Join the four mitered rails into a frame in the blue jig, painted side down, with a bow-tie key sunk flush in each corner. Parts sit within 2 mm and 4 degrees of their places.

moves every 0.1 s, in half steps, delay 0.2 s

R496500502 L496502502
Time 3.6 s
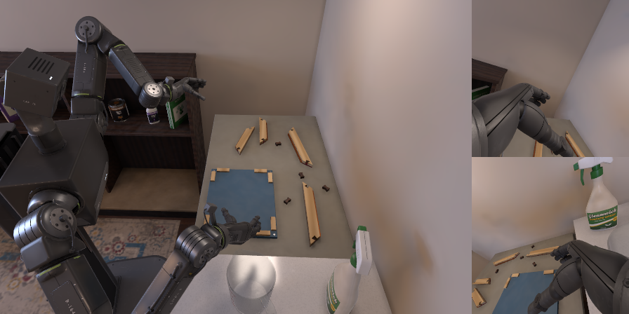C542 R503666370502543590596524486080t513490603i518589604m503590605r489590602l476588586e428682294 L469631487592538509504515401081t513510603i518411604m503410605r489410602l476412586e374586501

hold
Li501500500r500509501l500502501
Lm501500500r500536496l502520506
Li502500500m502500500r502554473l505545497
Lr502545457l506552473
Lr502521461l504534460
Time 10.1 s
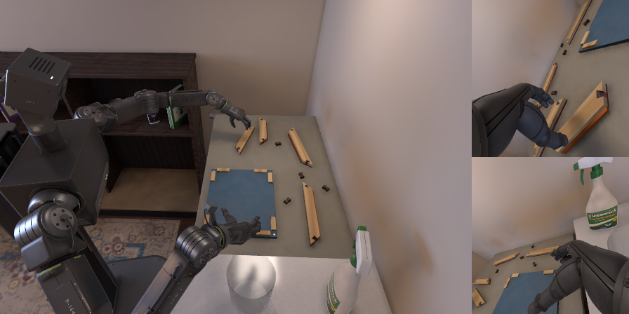C542 R503666370502543590596525486080t513490603i518589604m503590605r489590602l476588586e428682293 L505705531523595520408515537055t513495605i520427606m505426605r492466556l482467550e398661517

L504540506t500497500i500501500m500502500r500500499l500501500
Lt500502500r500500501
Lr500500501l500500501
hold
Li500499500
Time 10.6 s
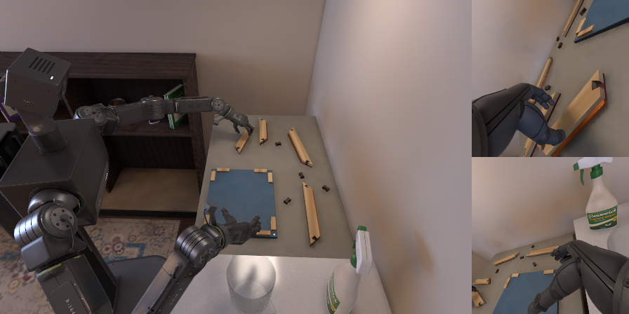C542 R503666370502543590596525486080t513490603i518589604m503590605r489590602l476588586e428681293 L508714532523595520408514537048t513490604i520430605m505429605r492466555l482468550e405666513

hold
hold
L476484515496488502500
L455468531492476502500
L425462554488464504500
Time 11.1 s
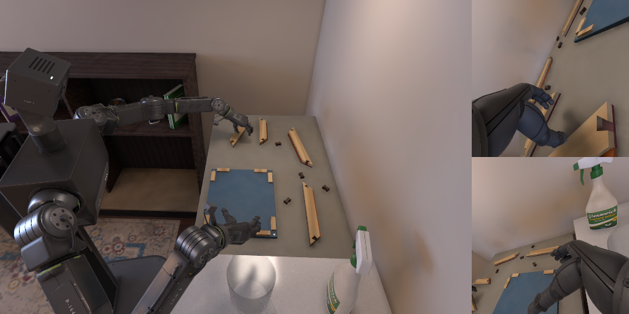C542 R503666370502543590596525486080t513490603i518589604m503590605r489590602l476588586e428681293 L508714532522595521408514537051t513492604i520429606m505429605r492466556l482467550e405666513

L406468568484460502500
L398480574484458502500
L406490568484458502500
L435498546488470502500
L465500525
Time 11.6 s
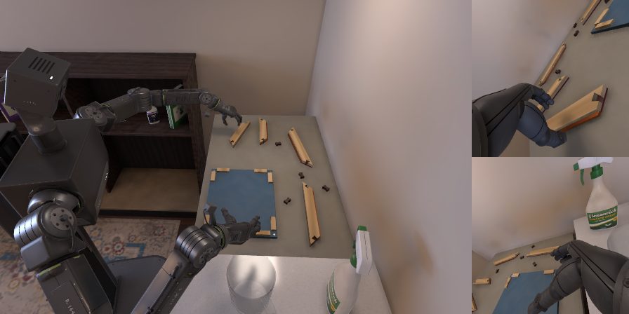C542 R503666370502543590596525486080t513490603i518589604m503590605r489590602l476588586e428682293 L492707544516597517402514510051t513492604i520429606m505429605r492466556l482467550e391661520

hold
hold
hold
hold
R496498502 L496500502e518498494
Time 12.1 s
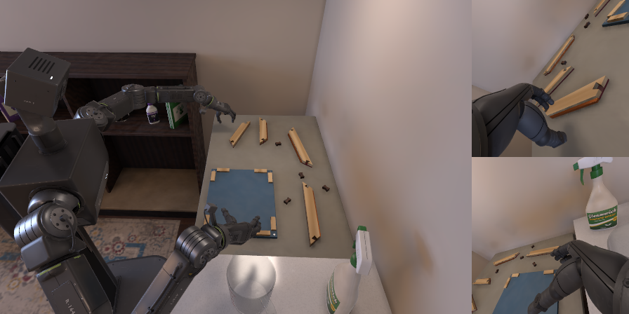C542 R503666370502543590596525486080t513490603i518589604m503590605r489590602l476588586e428682293 L486707548514598515401514500051t513492604i520429606m505429605r492466556l482467550e384658523

R496490502e506490504 L496494502e520490496
R496480502e506478504 L496482502e520480494
R496466504e506466506 L496468502e522468495
R496452504e506454506 L496454502e522458495
R496440504e508446506 L496444502e520450494
R496432502e510440506 L496436502e520448494
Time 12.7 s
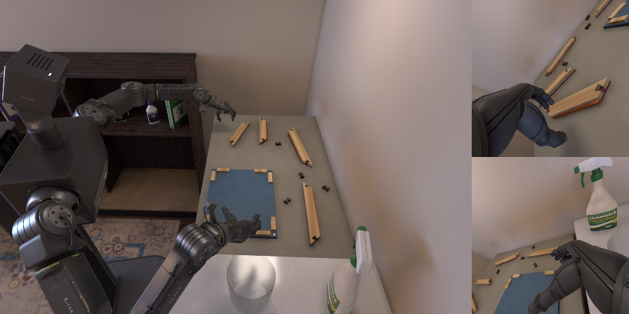C542 R503663370502543590596525486080t513490603i518589604m503590605r489590602l476588586e428678293 L486704548514598515401514500051t513492604i520429606m505429605r492466556l482467550e384654523

R496434502e510440504 L496438502e520448494
R496442502e508444504 L496446502e522450495
R496448502e506448504 L498450502e522454495
R496450504e506450504 L498452502e522456495
R496452504e506452506 L498454502e522458495
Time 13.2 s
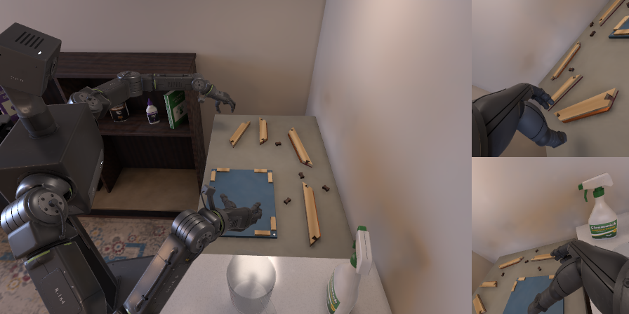C542 R503650370502543590596525486080t513490603i518589604m503590605r489590602l476588586e429666293 L486691548513598515401514500051t513492604i520429606m505429605r492466556l482467550e383642523

R496454504e504452506 L496456502e522458493
R496448502e506448506 L496450502e522454495
R496448502e506448504 L496452502e522454495
R496450502e506450504 L496454502e524458495
R496452502e506452506 L496454502e524458493
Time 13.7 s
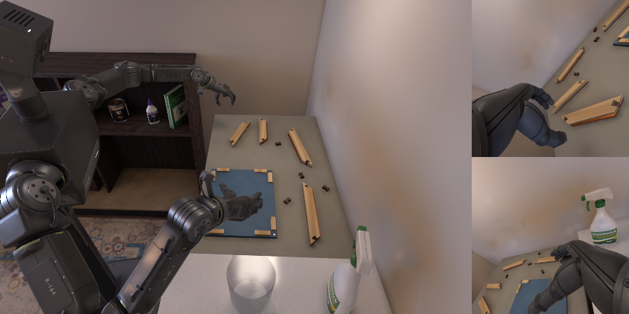C542 R503639370502543590596525486080t513490603i518589604m503590605r489590602l476588586e428656293 L486680548514598515401514500051t513492604i520429606m505429605r492466556l482467550e383631523

R496448502e506448506 L496450502e524456493
R496446504e506446506 L496448502e524452493
R496444504e506444504 L496448502e524452493
R496446504e506444504 L496448504e524452493
R496448502e506446504 L496450504e524452493
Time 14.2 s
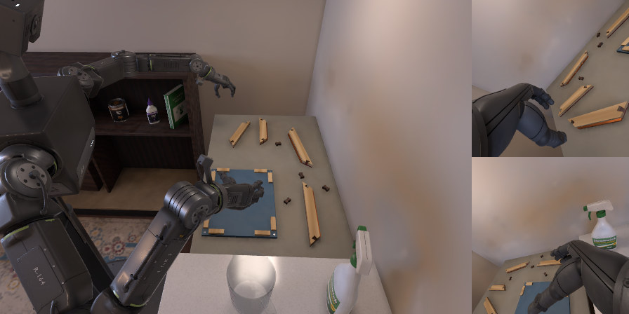C542 R503628370502543590596525486080t513490603i518589604m503590605r489590602l476588586e428645293 L486669548513598515401514500051t513492604i520429606m505429605r492466556l482467550e383620523

R496454502e504450504 L496456502e526456493
R496464502e502456506 L496468502e526462493
R496476504e502470504 L496482502
R496490504e504486506
hold
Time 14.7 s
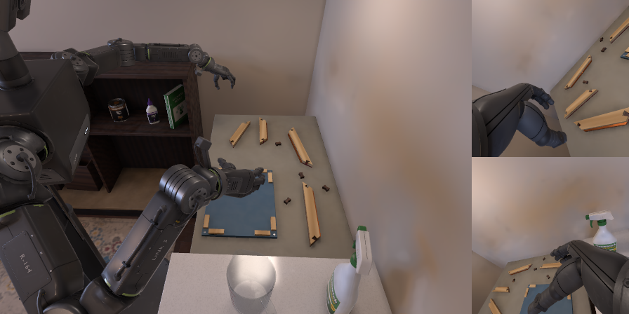C542 R503618370502543590596525486080t513490603i518589604m503590605r489590602l476588586e428634293 L486658548514598515401514500051t513492604i520429606m505429605r492466556l482467550e383609523

hold
hold
B500501498
B500504491
B499508482
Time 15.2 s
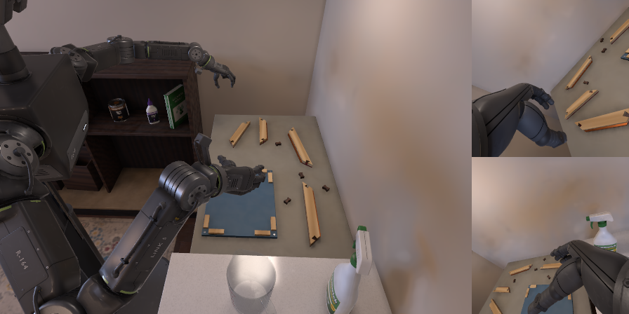C542 R503616370502543590596525486080t513490603i518589604m503590605r489590602l476588586e428632293 L486657548514598515401514500051t513492604i520429606m505429605r492466556l482467550e384607523

B499513472
B498517462
B498521453
B498524446
B498528439
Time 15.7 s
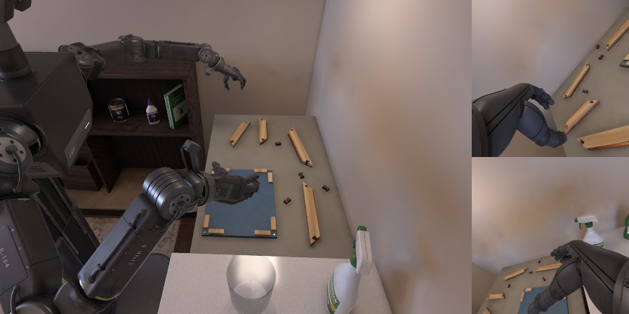C542 R499617362511543589594525476080t513490603i518589604m503590605r489590602l476588586e418632293 L500658541515598513401514510051t513492604i520429606m505429605r492466556l482467550e393607526

B497530433
B497533426
R492502486 B497534420
L493490476 B498536417
B499536416
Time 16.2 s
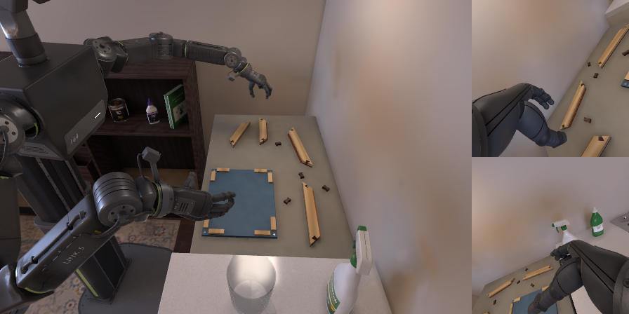C542 R485615350532545584586524455080t513490603i518589604m503590605r489590602l476588586e389631296 L528659523518598508407514533051t513492604i520429606m505429605r492466556l482467550e419606531

B501536418
B501536419
L496502504 B501536422
B500535425
B500532429
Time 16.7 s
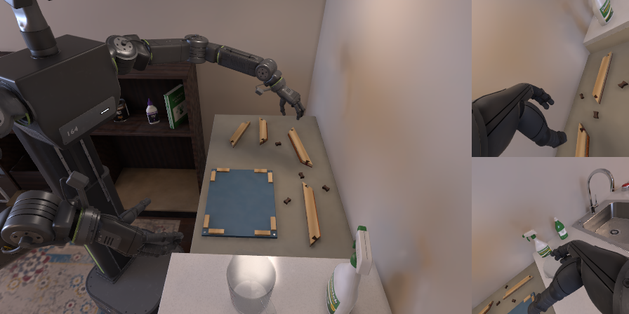C542 R462616330556544570568525431080t513490603i518589604m503590605r489590602l476588586e355631312 L556658481519598503421514560051t513492604i520429606m505429605r492466556l482467550e455606525

B499529434
B499526441
B499523449
B499519457
B499515466
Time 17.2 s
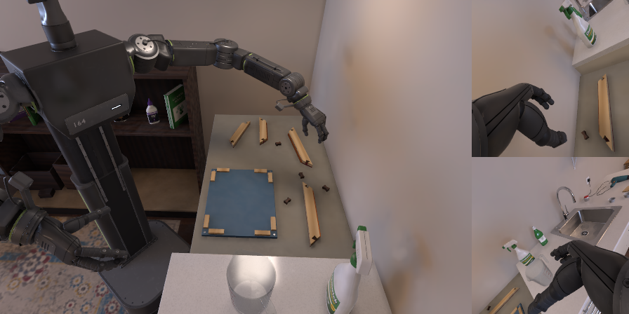C542 R441616323572544554549525416080t513490603i518589604m503590605r489590602l476588586e332631332 L570658447520598498438514577051t513492604i520429606m505429605r492466556l482467550e484606513

B499511476
R490504498 L490496500 B499506486
hold
hold
hold
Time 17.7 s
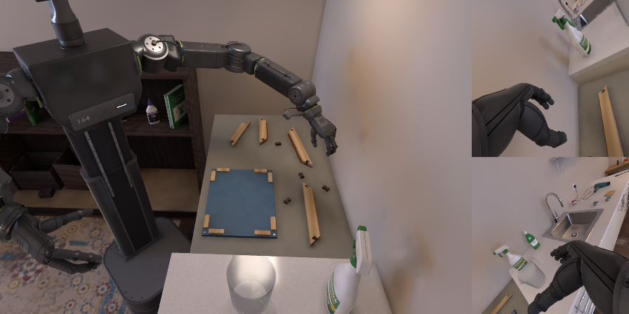C542 R433616322576544547540524412080t513490603i518589604m503590605r489590602l476588586e323631343 L573658433519598496446514583051t513492604i520429606m505429605r492466556l482467550e495606506

hold
hold
R496502504 L494500502
R494508502500500500500e534510489 L492506502e509522472
R492520500e534522489 L492516500e509534472
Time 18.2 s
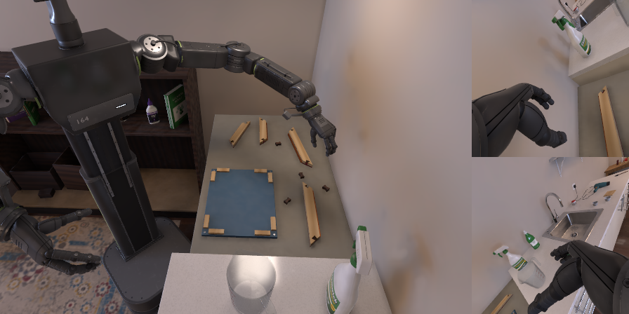C542 R433616322576544547541525412080t513490603i518589604m503590605r489590602l476588586e323631343 L572658433519598496446514583051t513492604i520429606m505429605r492466556l482467550e495606506

R492534498e534536491 L492530500e509548470
R492548498e534548493 L494542500e509558470
R494560500e532556495 L494556500e509566470
R494566500e530560495 L494562502e509570470
R494562500e532560493 L492558502e509570472
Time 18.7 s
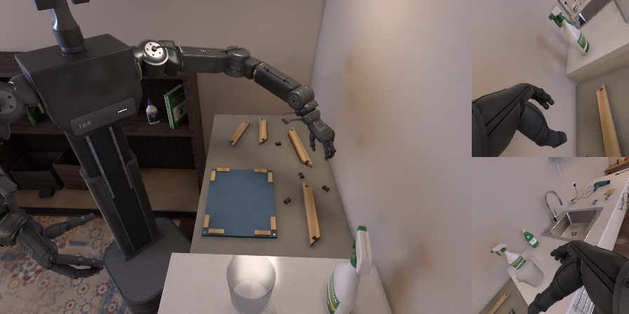C542 R433622322576544547541525412080t513490603i518589604m503590605r489590602l476588586e323636343 L572663433519598496446514583051t513492604i520429606m505429605r492466556l482467550e495610505

R492560500e532560493 L492554502e509570472
R492558500e532560491 L492552500e509568472
R492558500e534560491 L494554500e509570472
R494558498e534560491 L494554500e509570472
R494554498e534558491 L494552500e507568472
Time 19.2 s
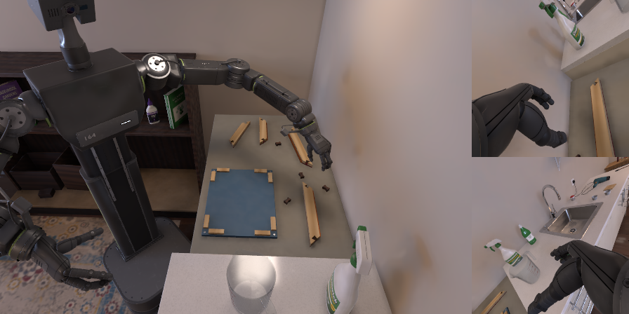C542 R433634322576544547541525412080t513490603i518589604m503590605r489590602l476588586e323647343 L572676433519598496446514583051t513492604i520429606m505429605r492466556l482467550e495622505

R494556498e532556491 L492552500e507566472
R494552500e532556491 L492548500e507566474
R494554500e532556491 L492548500e507566474
R494554500e532556491 L492550500e507566474
R494554500e530556491 L494550502e507566474
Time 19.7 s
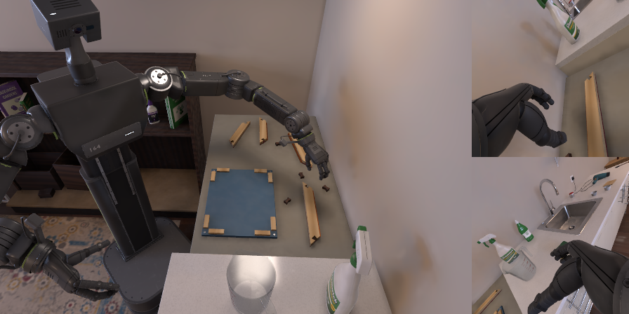C542 R433645322576544547541525412080t513490603i518589604m503590605r489590602l476588586e323659343 L572687433519598496446514583051t513492604i520429606m505429605r492466556l482467550e495633505

R494556500e530558493 L494552500e507566474
R492556500e530558493 L494550500e507566474
R492556500e530558493 L494550500e507566474
R494554500e530556491 L494550500e507566474
R494550500e532554489 L494548500e507564476
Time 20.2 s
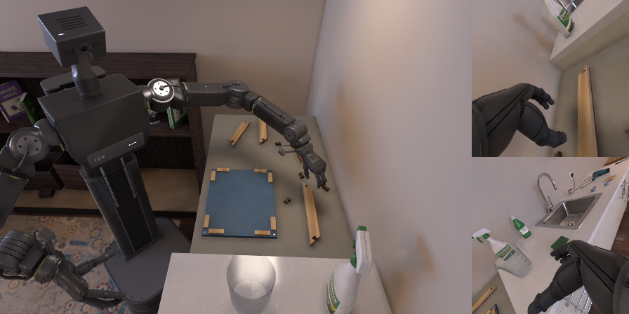C542 R433657322576544547541525412080t513490603i518589604m503590605r489590602l476588586e324670343 L572698433519598496446514583051t513492604i520429606m505429605r492466556l482467550e495644505

R494544498e534552487 L492540500e507562478
R494532498e532540489 L492528502e508550480
Re532524489
L494504502
hold
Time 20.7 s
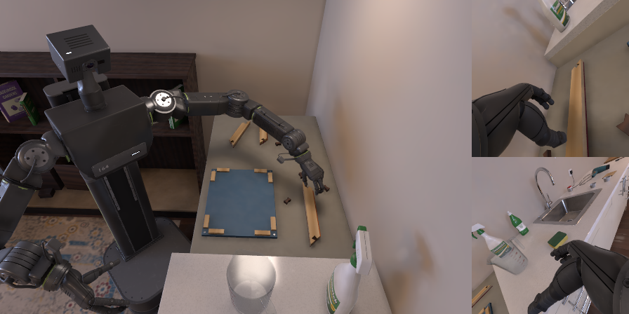C542 R433665322576544547541525412080t513490603i518589604m503590605r489590602l476588586e324680343 L572707433519598496446514583051t513492604i520429606m505429605r492466556l482467550e495655505

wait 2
L493486524494488498500
L495472550490474496500
L494464582486464494500
L494468600486460490500
L493476612488458486500
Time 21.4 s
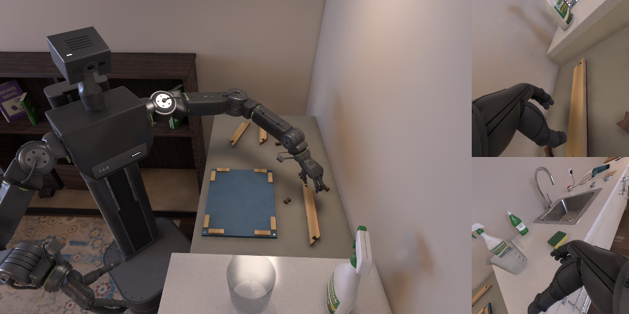C542 R433666322576544547541525412080t513490603i518589604m503590605r489590602l476588586e324681343 L573705436520598495441516579051t513492604i520429606m505429605r492466556l482467550e494654509

R494504500 L493482618490458484500
L493490622494458484500
L493494628496458486500
L493500630498458490500
L493504632496458496500
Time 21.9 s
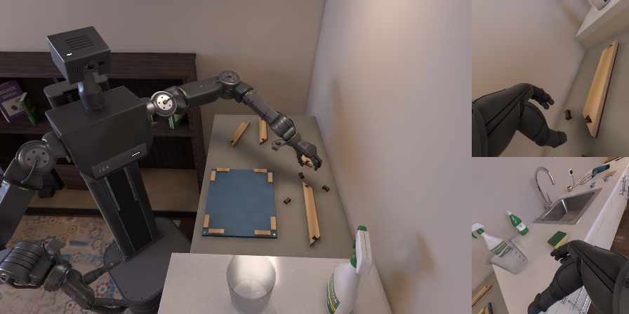C542 R433666322576544547541525412080t513490603i518589604m503590605r489590602l476588586e324681343 L573700459532595495423529557051t513492604i520429606m505429605r492466556l482467550e485642524

L495510632490458504500
L497514628484460510500
L497520620478464513500
L495522608474466517500
L494526598472470519500
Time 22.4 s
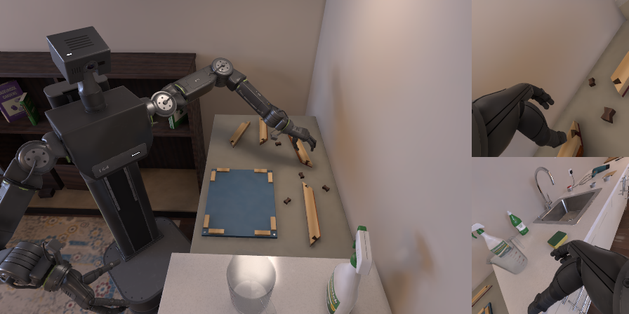C542 R433666322576544547541525412080t513490603i518589604m503590605r489590602l476588586e324681343 L574701487533594500410532530051t513492604i520429606m505429605r492466556l482467550e478633531

L490528584470474519500
L488526566474478515500e527494473
L491522550478482511500e529506473
L495520542484482508500e520524480
L495522536486482506500e514546496
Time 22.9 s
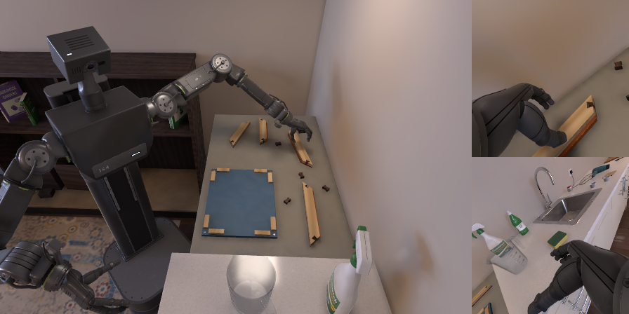C542 R433666322576544547541525412080t513490603i518589604m503590605r489590602l476588586e324681343 L574706507521597486403522504051t513492604i520429606m505429605r492466556l482467550e477628531

L493532534484480508500e510562502
L493540532484480508500e512566498
L495532522488484506500e518558492
L496518510
hold
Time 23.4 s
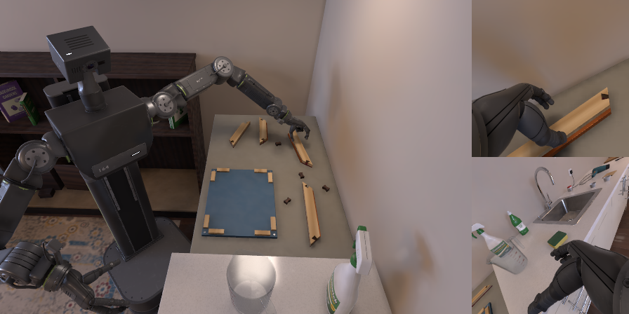C542 R433666322576544547541525412080t513490603i518589604m503590605r489590602l476588586e324681343 L574712516518595476402516489051t513492604i520429606m505429605r492466556l482467550e478632531

hold
hold
hold
hold
L492518498500498500500
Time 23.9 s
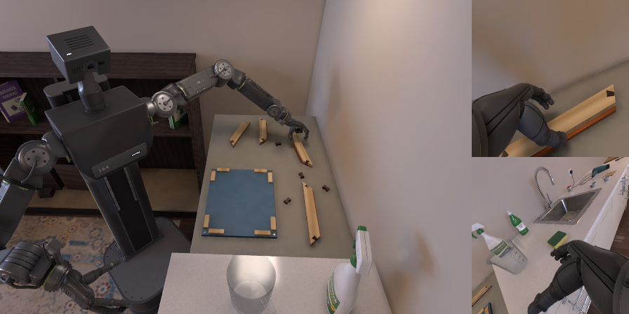C542 R433666322576544547541525412080t513490603i518589604m503590605r489590602l476588586e324681343 L575714518518595475402514484051t513492604i520429606m505429605r492466556l482467550e478634531

L492536500500498502500
L492546500
L494542498
L494530496
L494518496
L494508496
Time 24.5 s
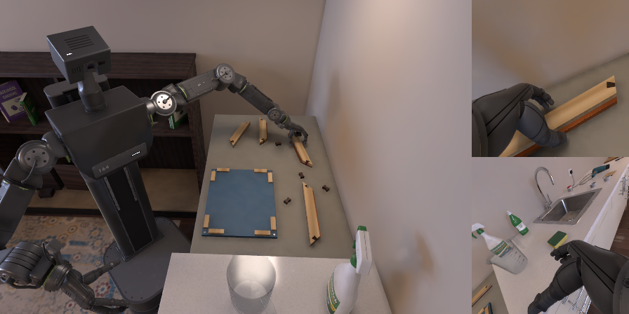C542 R433666322576544547541525412080t513490603i518589604m503590605r489590602l476588586e324681343 L575721519517595474402513484051t513492604i520429606m505429605r492466556l482467550e480639530

hold
hold
L492498496t500497500i500502500m500503500
Lt500491500i500508500m500508500
Lt499492500i500508500m500508500
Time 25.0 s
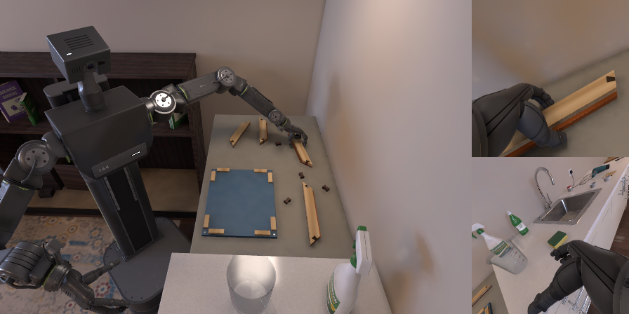C542 R433666322576544547541525412080t513490603i518589604m503590605r489590602l476588586e324681343 L575723519517595475402513484051t513492604i520429606m505429605r492466556l482467550e480641529

Lt500494500i500502500m500502500r500500499l500500499
Lt500489498i500504499m500504498r500500498l500500498
Lt501481496i499507498m500507497r500500497l501500498
Li499508499m500508498l501500498
Lt501481496i499510499m500511498r500500498l501499498
Lr500500498l501500498
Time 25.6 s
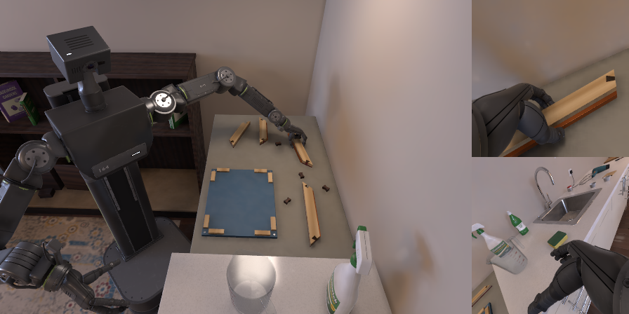C542 R433666322576544547541525412080t513490603i518589604m503590605r489590602l476588586e324681343 L575724519517595475402513484038t513485604i520435605m505435605r492466554l482467549e480641529

Lr500500498l500500498
Lr500500498l500500498
hold
Lr500500498l500500498
hold
L492494494
L492476496r500499499l500499499
L490452492
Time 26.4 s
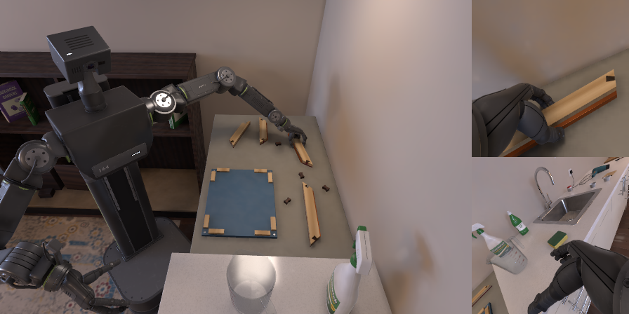C542 R433666322576544547541525412080t513490603i518589604m503590605r489590602l476588586e324681343 L575724519517595475402513484037t513485604i520435605m506435605r492466549l482467544e480641529

L477432473e500456498
Re528500493 L461426449500504502500e500436492
L454440431r500499499l500499499e496446494
L454460429502504500500e496478500
L458474431e488504512
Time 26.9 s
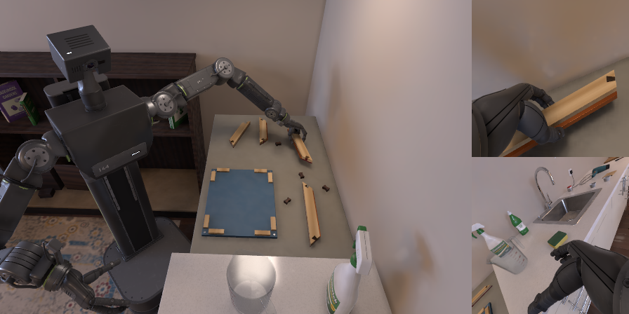C542 R433666322576544547541525412080t513490603i518589604m503590605r489590602l476588586e324681343 L572713515516595474402512485037t513485604i520435605m506436605r492466548l482466543e479632530

L456480431500504496500
L448482423
L440484406500506498500
L435486392500506500500
L433488386500508500500
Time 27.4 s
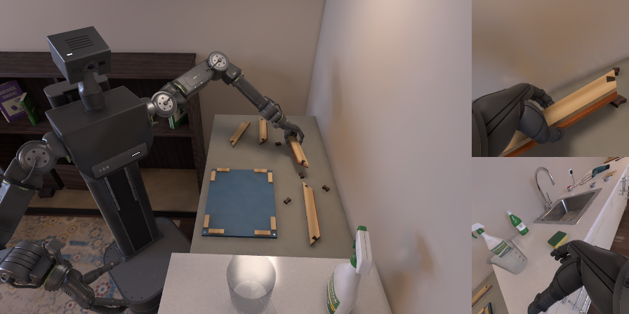C542 R433666322576544547541525412080t513490603i518589604m503590605r489590602l476588586e324681343 L565707500516595475402513487037t513485604i520435605m506436605r492465547l482465543e474628534

L431492386498508500500
L431496386498508500500
L431500386
L433504386500506500500
L433506384500508500500
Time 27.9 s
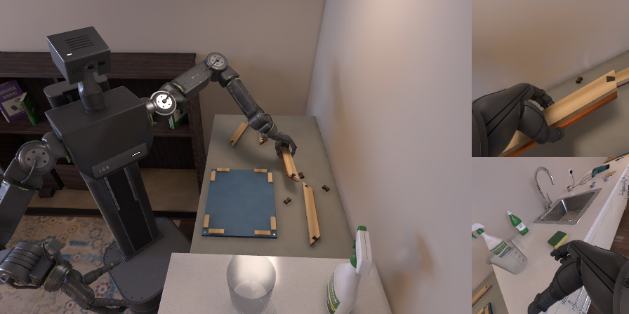C542 R433666322576544547541525412080t513490603i518589604m503590605r489590602l476588586e324681342 L552705477516595474401514491037t513485604i520435605m506436605r492465547l482465543e472629535

L433510384500508500500
L433514386500508500500t502480496r499499499
L433518388500506500500
L435524392500508500500
L440528401
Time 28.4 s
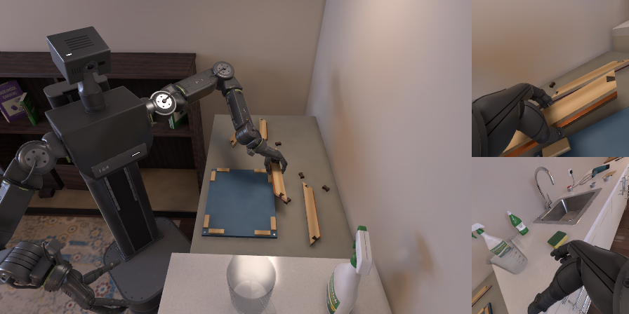C542 R433666322576544547541525412080t513490603i518589604m503590605r489590602l476588586e324681342 L538707452514595474401514496037t513485604i520435605m506436605r491464547l482465543e480637530

L450532419498506500500
L459532439498506502500
L473524463
hold
hold
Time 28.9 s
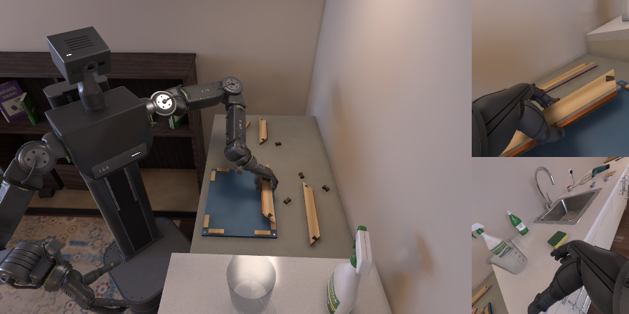C542 R433666322576544547541525412080t513490603i518589604m503590605r489590602l476588586e324681342 L528713434513595472401513500037t513485605i520435605m506436605r491464547l481465542e488648519

hold
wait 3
L494498498
L494498496
hold
hold
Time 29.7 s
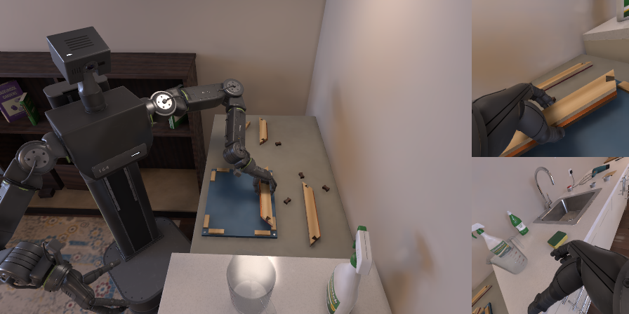C542 R433666322576544547541525412080t513490603i518589604m503590605r489590602l476588586e324681343 L527714433512595472401513501037t513485605i520435605m506436605r491464547l481465542e489650518

hold
L494504506500502500500
L494508508500504502500
L494514508
L494518506
L496524502
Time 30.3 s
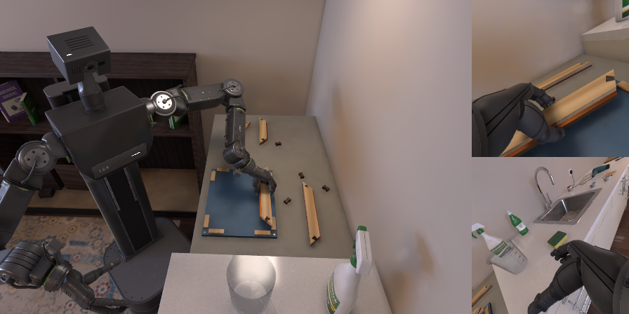C542 R433666322576544547541525412080t513490603i518589604m503590605r489590602l476588586e324681342 L527714433512595472401513502037t513485605i520435605m506436605r491464547l481465542e489650518

L496528502
L498526500
L498522502
L500514500
L500508500
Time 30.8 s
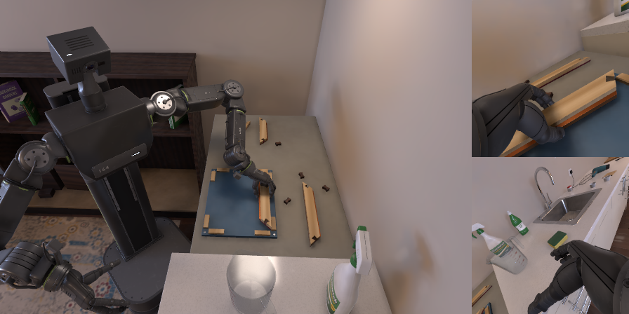C542 R433666322576544547541525412080t513490603i518589604m503590605r489590602l476588586e324681342 L527719433511595472401512503037t513485605i520435605m506436605r491464547l481465542e489651517

L500504500
hold
hold
hold
Lt501489498i500504499m499504499
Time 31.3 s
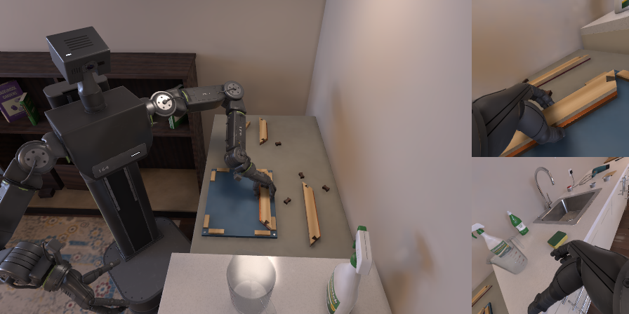C542 R433666322576544547541525412080t513490603i518589604m503590605r489590602l476588586e324681342 L527720433511595472401512503037t513486605i520436605m506436605r491464547l481465542e490652517

Lt500499500i500499500m500500501
Lt500501500m500499500
Lt500501500i500498500m500498500
Lt500501500i500498500m500498499
Lt500502500i500497500m500497500
Lt500502500
Lt500502500
hold
Lt500502500
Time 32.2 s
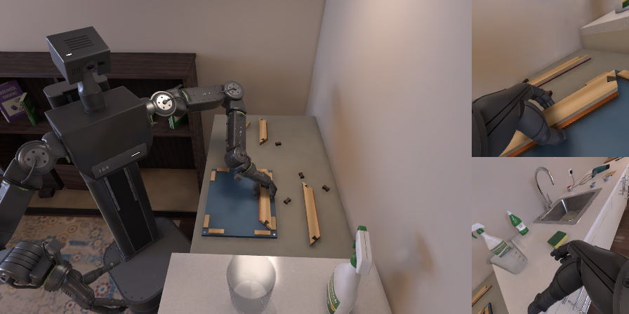C542 R433666322576544547541525412080t513490603i518589604m503590605r489590602l476588586e324681342 L527720434511595472401512503045t514489605i520432605m505432605r491464547l481465542e490652517

hold
Lt499502500
hold
Lt499502500
L496498500
L496474500
L502448498502500498500
L532434487506500492500t500499500r500500501l500501501
L567440474512500486500r500502505l501502504
L597458462514500484500t500498500r500501504l500501503
L611474457514500482500r501502504l501501505
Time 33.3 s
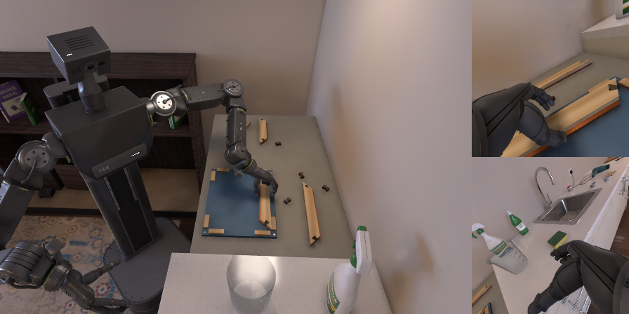C542 R433666322576544547541525412080t513490603i518589604m503590605r489590602l476588586e324681342 L529714433512596473401513503047t513491605i520432605m505432605r491464547l481465543e489650518

L617488455r500501504e532536423
L617498457r500501504l501501503e530532419
L613508459502502498500r500500503e528530413
L605518463500502500500l500500501
L585526470500502500500l500500501
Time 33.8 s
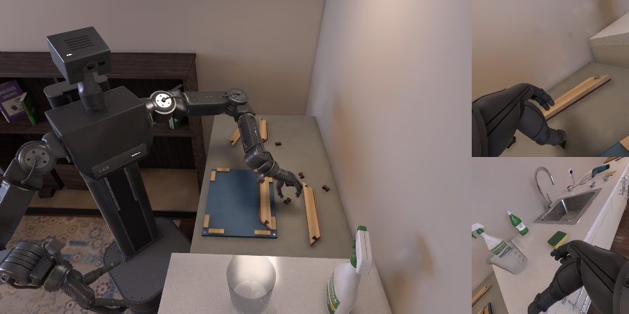C542 R433666322576544547540525412080t513490603i518589604m503590605r489590602l476588586e324681342 L552708424520596481402521504045t513490605i520432605m505432605r492467554l482467549e495656506

L563530478
L534524489
hold
L500504500500500498500
hold
